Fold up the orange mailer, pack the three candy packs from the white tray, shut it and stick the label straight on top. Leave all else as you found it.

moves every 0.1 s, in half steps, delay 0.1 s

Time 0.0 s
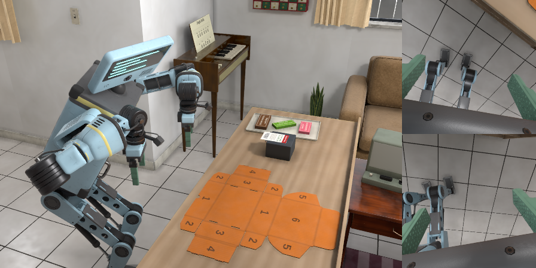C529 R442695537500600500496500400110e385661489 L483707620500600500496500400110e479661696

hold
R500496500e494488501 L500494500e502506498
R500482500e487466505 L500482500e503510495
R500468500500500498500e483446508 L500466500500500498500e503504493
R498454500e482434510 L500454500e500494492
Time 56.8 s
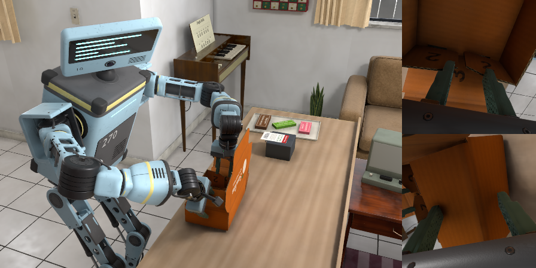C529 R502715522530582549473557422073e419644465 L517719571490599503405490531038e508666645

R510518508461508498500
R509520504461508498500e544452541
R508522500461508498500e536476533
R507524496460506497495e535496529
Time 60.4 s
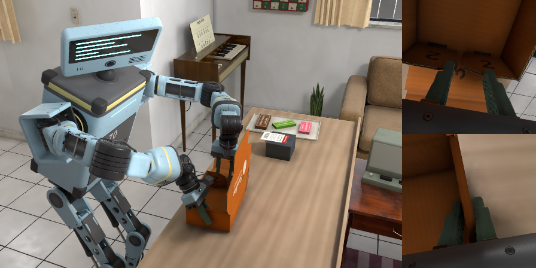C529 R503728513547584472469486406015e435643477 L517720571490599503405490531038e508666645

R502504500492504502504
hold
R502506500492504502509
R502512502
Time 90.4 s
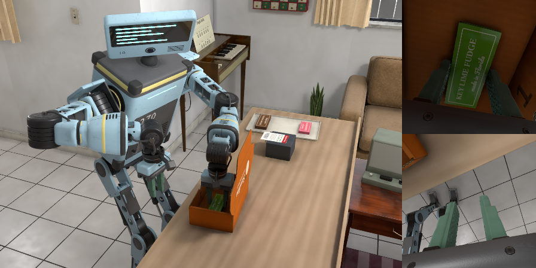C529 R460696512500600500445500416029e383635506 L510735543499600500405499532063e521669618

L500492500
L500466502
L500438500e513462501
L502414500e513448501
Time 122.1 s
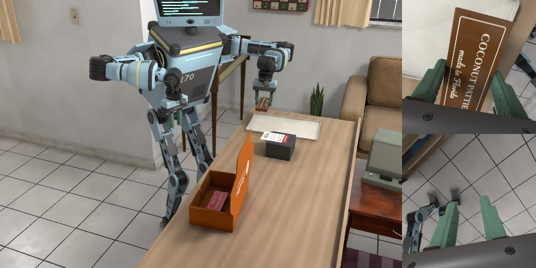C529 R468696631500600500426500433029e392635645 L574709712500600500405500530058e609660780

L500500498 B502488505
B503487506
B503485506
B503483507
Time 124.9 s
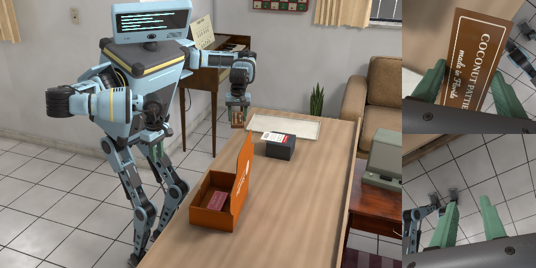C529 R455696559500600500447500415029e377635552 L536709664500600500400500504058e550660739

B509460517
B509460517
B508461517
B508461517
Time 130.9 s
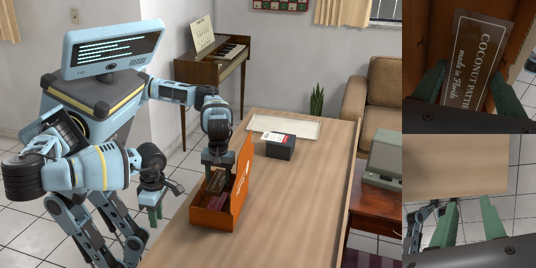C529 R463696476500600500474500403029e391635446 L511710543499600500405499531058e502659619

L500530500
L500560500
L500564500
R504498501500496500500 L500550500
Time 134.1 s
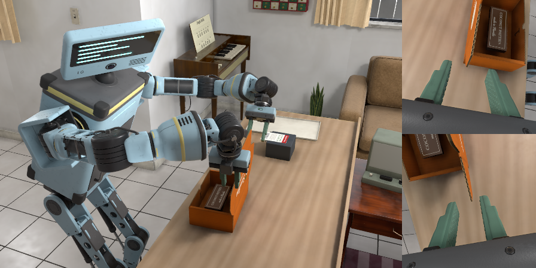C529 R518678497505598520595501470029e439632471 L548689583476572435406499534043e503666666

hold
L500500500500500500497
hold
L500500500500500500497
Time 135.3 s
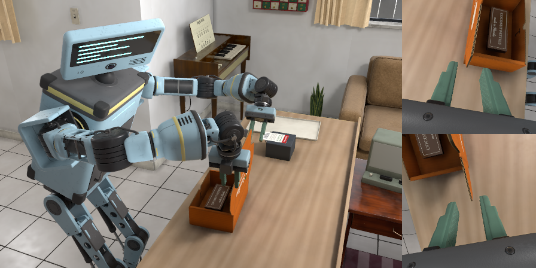C529 R518679497505598520595501470026e439632471 L547690582476572435406499533027e503667666

R500542508 L488532472
R502538508500502498497e497510495 L488530472500498498495
R500540510e499510496 L488528474500496498500
R500536508e502510498 L488526476
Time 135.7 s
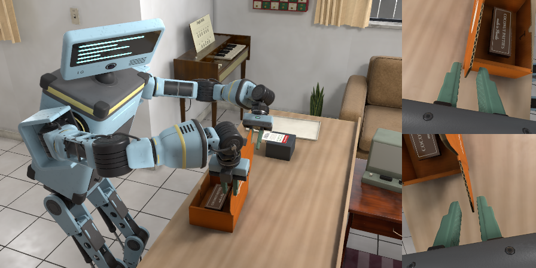C529 R518688499506598520595500469022e439635470 L545696576478572434405500531022e502671664

R501524504e502508500 L493518485
R500506502e502504500
hold
hold
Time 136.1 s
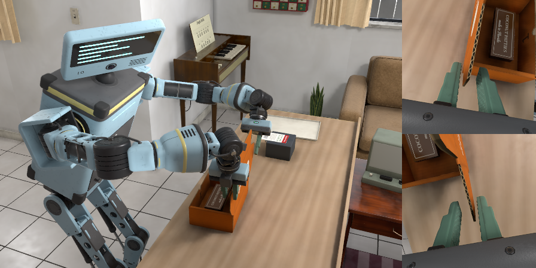C529 R518691500506598520595500469022e440636469 L543698574478572434405500531022e502672664

hold
R500500500500500500496 L500500500500500500496
hold
R500500500500500500496 L500500500500500500496
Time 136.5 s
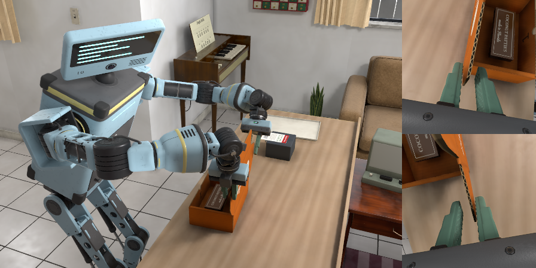C529 R518691500506598520595500469014e440637469 L543698574478572434405500531014e502672664

hold
R500500500500500500496 L500500500500500500496
hold
R500500500500500500497 L500500500500500500497
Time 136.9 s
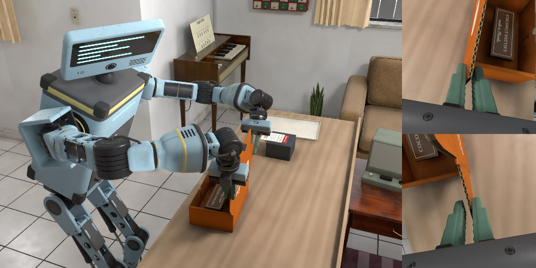C529 R518691499506598520595500469010e440637469 L543699574478572434405500531009e502672664

hold
R500500500500500500497 L500500500500500500497
hold
hold
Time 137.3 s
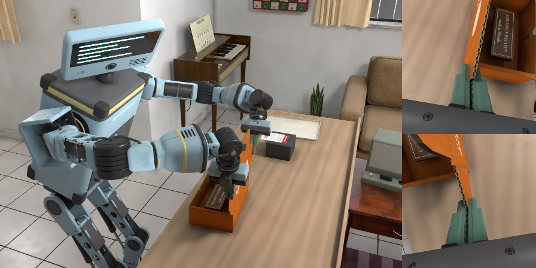C529 R518691499506598520595500469002e440637469 L544699574479572434405500531001e502672664

hold
R495500503500514500500 L494500501500486500500
R487500505500528500505 L488500503500470500505
R483500508500536500500 L482500504500464500500
R484500510500538500500 L480500504500462500500e485496551
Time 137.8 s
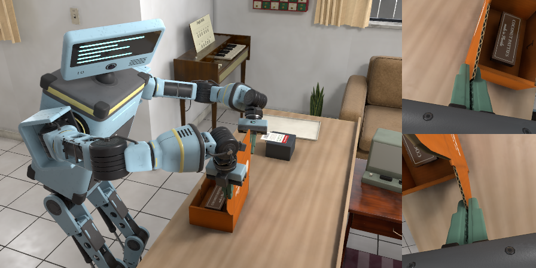C529 R516691500510598518588500453002e436635467 L541698575491572431401501513002e500673672

R484502512500542500500 L482500500500458500500e484490549
R483502514500548498500 L479502498500452500500
R481502516500554498500e482478492 L477502497500448500500
R484502520502558500500e487472499 L474502494500444500500
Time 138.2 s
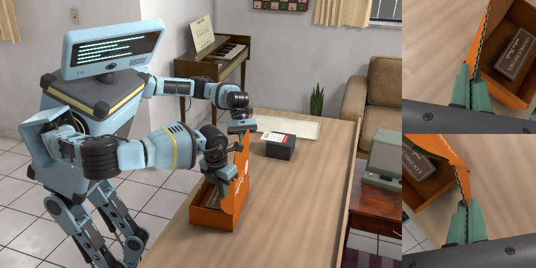C529 R512691503518598513566498425002e432632464 L537698575518571432403502477002e496672681

R486502521502560500500 L475504489500442500500e500516492
R487502523502560498500 L477504487500440500500e508528470
R489502525502560498500 L478504484500440500500
R493502524502558500500 L482504484500444502500
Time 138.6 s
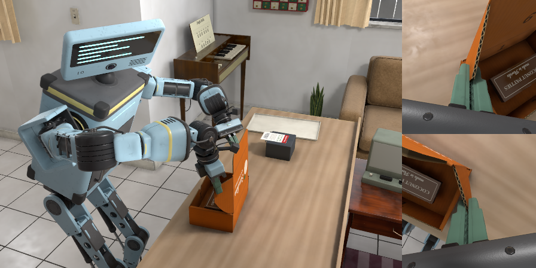C529 R509691508523597504525498403002e431627465 L531698572547569446423502436002e497676677

R497502523502554500500 L486504483500448502500
R499502523502550500500e513478522 L488504482498450502500
R500502520502544498500 L490504482498456502500
R502502518502540498500 L492504483500460502500
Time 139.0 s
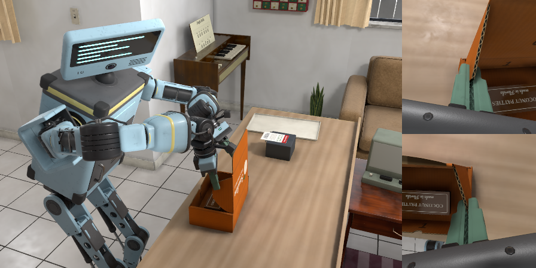C529 R508692513524597496487499401002e434622470 L528698569565568466453501412002e501680661

R504502518502538498500 L495504485500464502500
R503502514502532498500 L495504487498468500500
R496506511498518490500 L492508493496482493500
R487512507494506483500e487484497 L488512501495494485500
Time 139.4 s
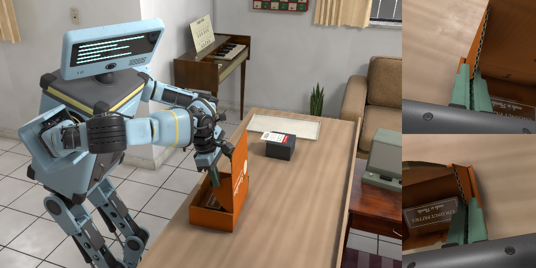C529 R508692516527596490464500407002e436621473 L527699566573565480474500404002e501682650

R481516506491498477500 L485516505493500479500
R477518507490498474500 L485520507492502475500
R477522505490496472500 L487522507492504473500
R477524505489494470500 L485524507493504471500
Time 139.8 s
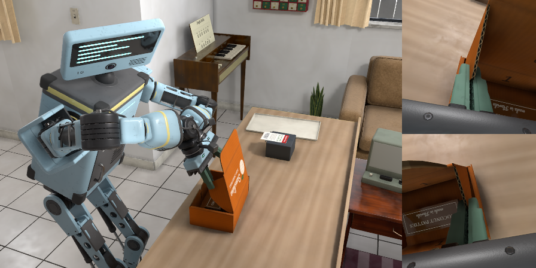C529 R503696517546587484466501406002e433618471 L523702567584547475472499404002e499687654

R479526505488496472500 L487524507493504471500
R480524504488496474500e508514498 L489524507494504473500
R484522503491494477500e507518496 L491522506495504477500
R488518503492494481500e508530492 L493518506498504480500
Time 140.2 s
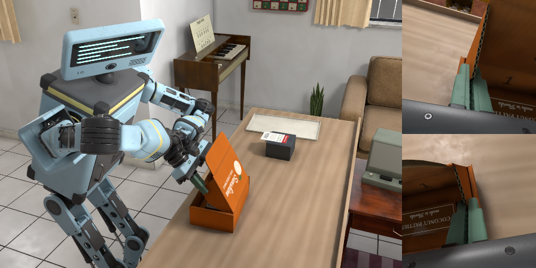C529 R499701518565573479469499405002e434622470 L520707569592526469468500405002e496692658

R494512501495498489500 L497512503500502490500
hold
hold
R500500500500500502518
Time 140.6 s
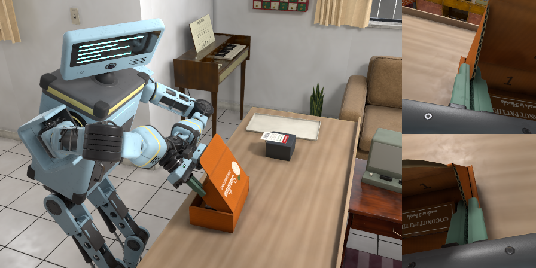C529 R498702518568569478470499405002e434625469 L520708569593520468467501406002e495693659

hold
R502500500
hold
R498498500
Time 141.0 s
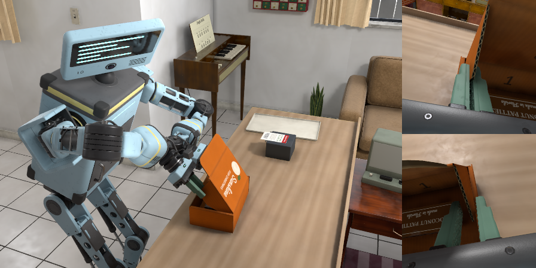C529 R498703518568570478470499405020e434625469 L520708569593520468467501406002e495693659

R484484502
R470468503500498500500
R459450493495486507500e446478467
R456438477491472516500e411476448
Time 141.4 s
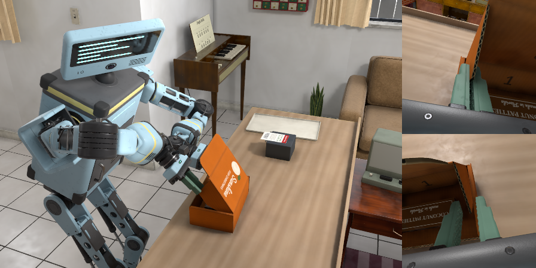C529 R492696518567571480475497403020e428622465 L520708569592521468467501406002e495693659

R462438466491462523500
R471442461489456525500
R485446471487454525513
R500450484487454525500e460496486
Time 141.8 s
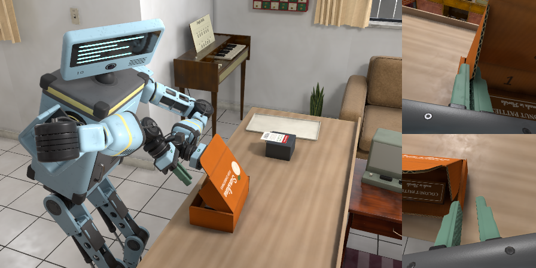C529 R486683511558581493507487401020e407616457 L520708569593521468467501406002e495693659

R517452492487452525532e496514493
R534454505486448528500e534516505
R549454516485444532523e563498527
R557454526485442532500
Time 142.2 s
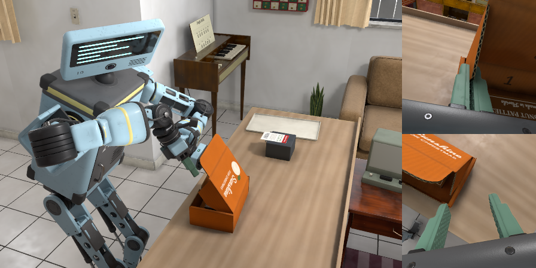C529 R492672511539592504548483414066e413618458 L520708569593521468467501406002e495694659

R561460534484444530514
R563476545486446528500
R566494557487448525500
R564512568489456523500e599506595
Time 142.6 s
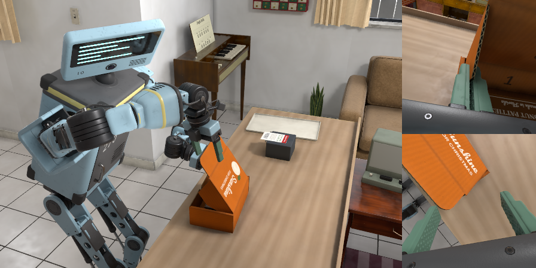C529 R508666523513599505584492446080e434616474 L520708569593521468467502406002e495694659

R560526575488462521500e591512603
R558532575489466517500e586522608
R548532569491470514500e565526598
R512530546495482507500e531518546
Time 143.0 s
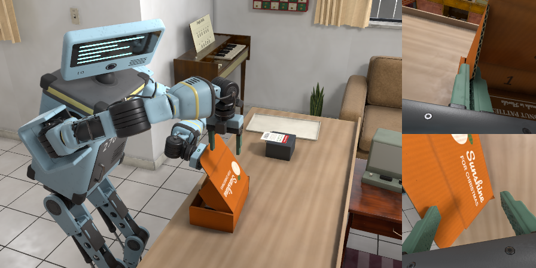C529 R518672538500600500594500467080e452620497 L520708569592521468467502406002e495693659

R476530522e500506492
R462534506e487500470
R467538507500502500497
R471546508
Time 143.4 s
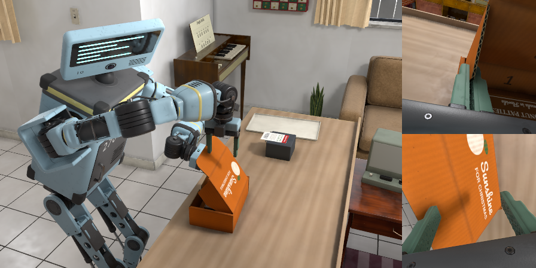C529 R511680542499600500595501469077e451621494 L519708569593519468467502406002e495693659

R477554507500500500496
R484556503
R494556499500500498496
R502554498
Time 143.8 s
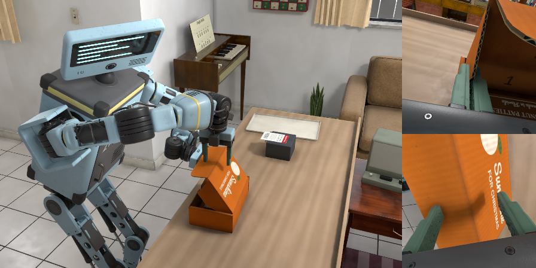C529 R509689543500600500595500469068e452625491 L519708569593519467466502406002e495694659

R509548494498500498496e509516504
R511534495496500493500
R511518495495500485496
R507508496497500486500
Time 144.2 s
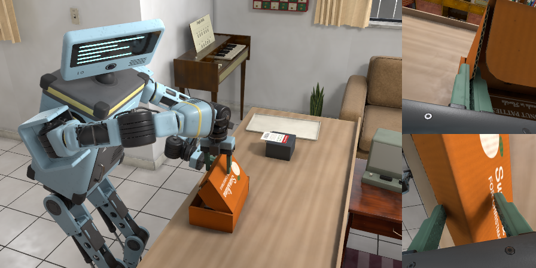C529 R511696542506600498595493469060e452627491 L520708569592520468467502406002e495694659

R503506497499500494496
hold
R503504497500500500496 L500502500
hold
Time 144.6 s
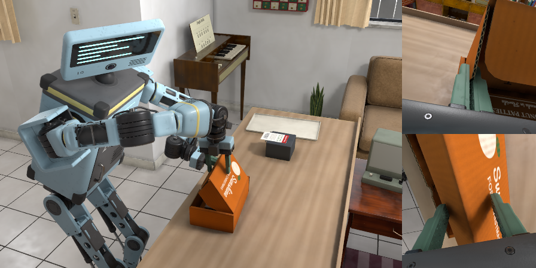C529 R511696542507600498595493469053e452626491 L520708569593521468467502406002e495693659

R503504497500500498496
hold
R500504498500502500497
hold
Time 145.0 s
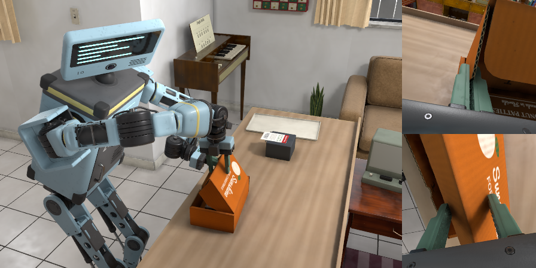C529 R511696542508600497595491469048e452626491 L520708569593521468467502406002e495694659

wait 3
R500504498500500502500
hold
hold
R500500500500500500500 L500500500500500500500
hold
hold
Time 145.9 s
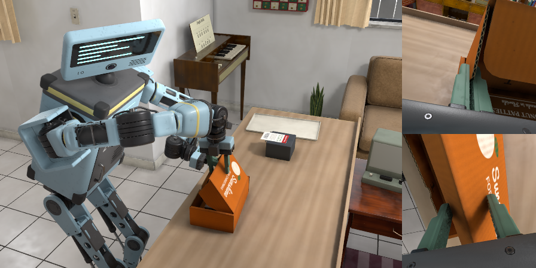C529 R511696542508600497595491469047e452626491 L520708569593520468467502406002e495694659

hold
hold
L500500500500500500518
hold
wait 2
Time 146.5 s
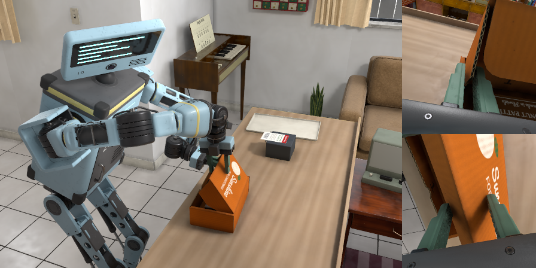C529 R511696542508600497595491469047e452626491 L520708569592521468467502406020e495693659

L490498502
L468492511
L451490517
L447488518e496510493
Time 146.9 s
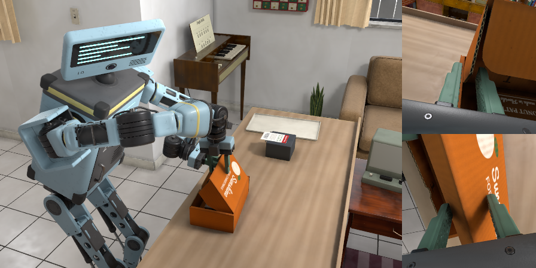C529 R511696542508600497595491469047e452626491 L515707571592521468467502406020e494695659

L459488526501498504500e499502504
L490490545502498510500e498488537
L518492562504498520500e501470567
L535486564508498527500e503456577
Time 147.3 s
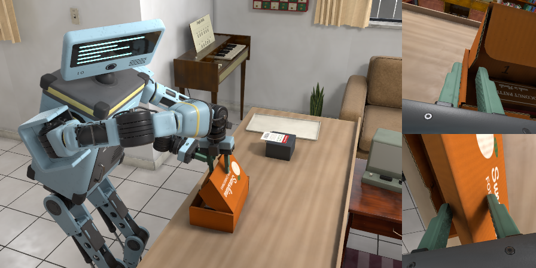C529 R511696542508600497595491469047e452626491 L510704580591529469468501405020e494692666

R498506500499500496500 L544482558511500532500e502446573
R494514501495500487500 L547480547512500534500e501442561
R488524503491500477497 L546480543513500532500e501444551
R486530503490500472496 L549484544517502529500e497444550
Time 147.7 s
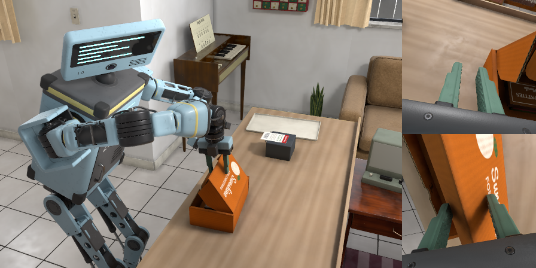C529 R510698542518598494593481470045e450624490 L520700592581552473468502405020e494680681

R486534501489500468500 L547492547519506520500e489452552
R486536501488500466500 L541498546520512508500
R484538503488500466500 L532508542524516499500
R486536503489500468500 L527512537523518493500
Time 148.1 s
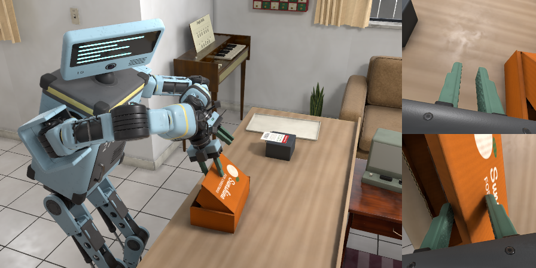C529 R507704543540591486586458472043e449621490 L528699601575562476461511409020e491672691

R488534503492500471500 L524512536523518491500
R489530505493500479500 L522512534522516489500
R489522505497500495507e509506514 L521512532522516489500
R488512503503500516500e498494500 L522512534520518489500
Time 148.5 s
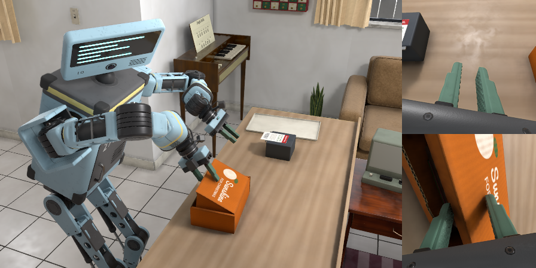C529 R504710544556580481576441475045e452623494 L534702609576561477451530418020e486670699

R490502502510500528505 L522510534520518489503
R490498502512500534500 L522510534522518489500
R490502502512500534506 L521514532522518489500
R489502505512500534500 L522512534520518489500
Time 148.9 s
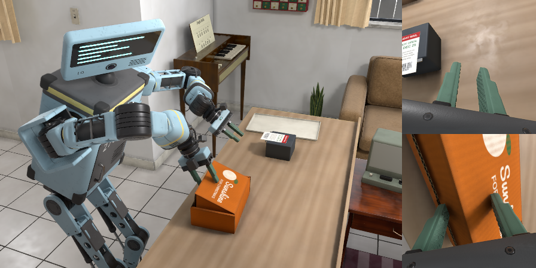C529 R502711544538591487587459472062e450623491 L538704616577558476444547432023e480667706

R489502505512500534506 L520512534520516489500
R487504505512500534500 L522512534522516489500
R487508505511500532506e507524496 L522512534522518489500
R487514505511500532500e511526502 L522512534520518489500
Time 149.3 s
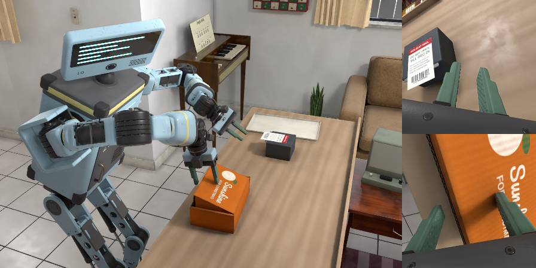C529 R499711546514599495594485469074e451627489 L543707624579556475440562449023e475665711

R489520505508500527500 L522512534520518489500
R492530502 L520512533521518491500
R496532501 L520512534520516489500
R498524500 L522512534522516489500
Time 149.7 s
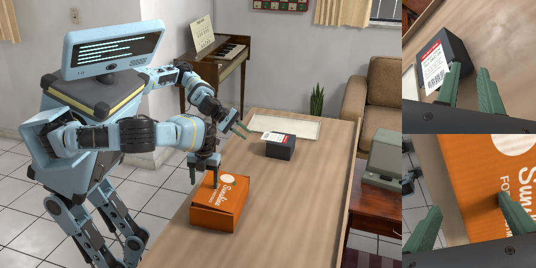C529 R497716546500600500595500469075e453632489 L548710633580554473440574471023e470663714

R498516500500500502500 L521512532522518489503
L522510534520518489500
R498498498 L520512534520516489500
R500482498 L521512532522516489500
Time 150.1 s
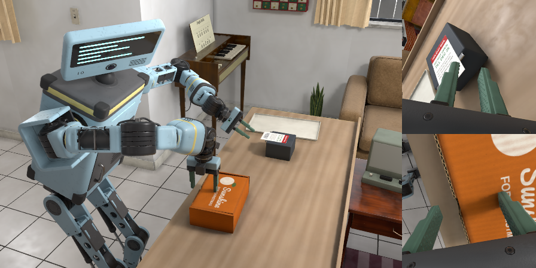C529 R497717546500600500595500469075e453633489 L552712639580552471443582489026e467662717

R508466488500500500496 L521512532522518489500
R521460465500500500500 L522510534520518489500
R531466446500500502496e485492479 L520512533519516492500
R539472436e485492481 L516510525517514492500
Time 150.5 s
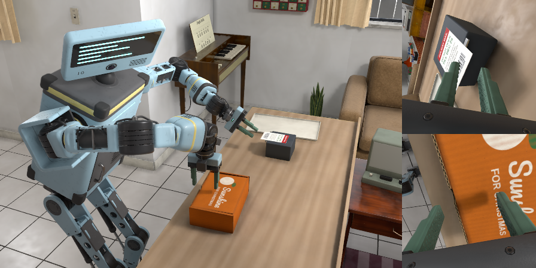C529 R501709539499600500595501469067e451631486 L558715647580551468451586513026e465661718

R542476433500500500496 L512506518513510493500
R540478432
R538478438500500498496
R531482448
